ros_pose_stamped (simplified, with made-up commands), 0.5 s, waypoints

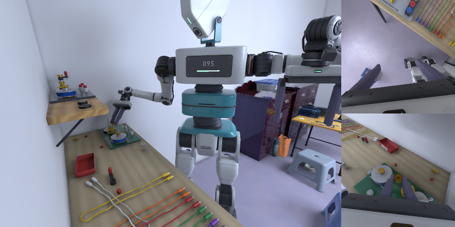R 38 -623 114, 72 -11 -68, -16 -99 0, 28. L 349 311 318, 0 0 -100, 0 -100 0, 128. Base. Camera 935 51 515, -91 -27 -32, -28 96 -3
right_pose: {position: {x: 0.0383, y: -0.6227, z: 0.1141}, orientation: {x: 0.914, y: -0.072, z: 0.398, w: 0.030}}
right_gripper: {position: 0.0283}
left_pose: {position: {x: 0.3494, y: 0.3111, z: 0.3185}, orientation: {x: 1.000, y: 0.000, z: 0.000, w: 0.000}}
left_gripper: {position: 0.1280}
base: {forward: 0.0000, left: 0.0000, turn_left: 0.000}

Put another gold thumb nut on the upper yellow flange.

right_pose: {position: {x: 0.0130, y: -0.6657, z: 0.1071}, orientation: {x: 0.863, y: -0.201, z: 0.451, w: 0.107}}
right_gripper: {position: 0.0184}
